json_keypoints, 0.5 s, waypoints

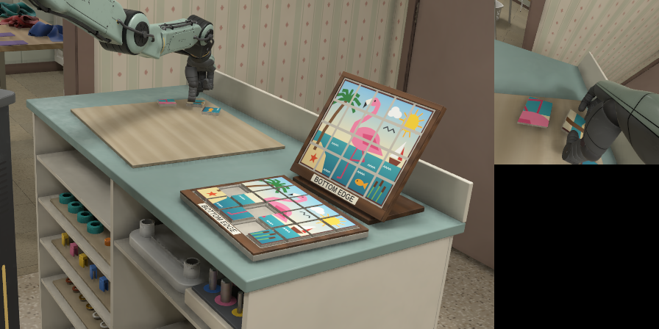R 886 10 25, 0 0 -100, 95 30 0, 30, tips 22 22 129, 22 90 130, 8 52 89, -14 48 80. Base. Camera -1005 -925 611, 87 35 -35, 39 -92 7
{"arm": {"points": [886.0, 10.5, 144.7, 862.5, 2.6, 24.7, 909.8, 17.5, 24.7], "thumb": [22.2, 22.3, 129.2], "index": [21.9, 89.7, 130.3], "middle": [8.2, 52.2, 89.1], "ring": [-13.7, 48.2, 79.6]}, "base": [0.0, 0.0, 0.000]}

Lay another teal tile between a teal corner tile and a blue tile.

{"arm": {"points": [886.1, 10.9, 130.8, 862.4, 2.9, 10.8, 910.2, 17.9, 10.8], "thumb": [21.7, 21.8, 129.1], "index": [21.9, 90.0, 130.3], "middle": [8.2, 52.5, 88.6], "ring": [-13.7, 48.3, 78.9]}}
